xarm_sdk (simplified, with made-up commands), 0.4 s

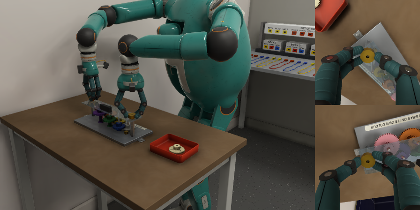R 505 25 98, -1 0 -100, -24 97 0, 17, tips 0 -19 145, 12 16 146, -12 16 146. L 419 269 99, -1 1 -100, 95 -31 -1, 19, tips 0 21 145, 12 -16 147, -12 -15 146. Base. Camera 741 1223 506, -38 -86 -35, -92 40 0
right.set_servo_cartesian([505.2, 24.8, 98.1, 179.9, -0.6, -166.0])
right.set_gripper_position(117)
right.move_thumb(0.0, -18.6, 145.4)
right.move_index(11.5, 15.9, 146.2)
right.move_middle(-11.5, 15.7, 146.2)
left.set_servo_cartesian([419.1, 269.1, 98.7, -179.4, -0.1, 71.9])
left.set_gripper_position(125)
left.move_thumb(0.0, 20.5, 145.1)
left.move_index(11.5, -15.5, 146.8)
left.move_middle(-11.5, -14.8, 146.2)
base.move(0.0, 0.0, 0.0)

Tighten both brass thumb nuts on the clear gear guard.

right.set_servo_cartesian([504.5, 25.6, 99.1, 180.4, -0.4, -214.8])
right.set_gripper_position(17)
right.move_thumb(0.0, -1.4, 138.1)
right.move_index(11.5, 5.1, 142.5)
right.move_middle(-11.5, 4.6, 141.9)
left.set_servo_cartesian([419.0, 267.8, 99.6, -179.6, 0.5, 23.0])
left.set_gripper_position(23)
left.move_thumb(0.0, 5.6, 139.2)
left.move_index(11.5, -1.6, 140.9)
left.move_middle(-11.5, -2.9, 141.2)
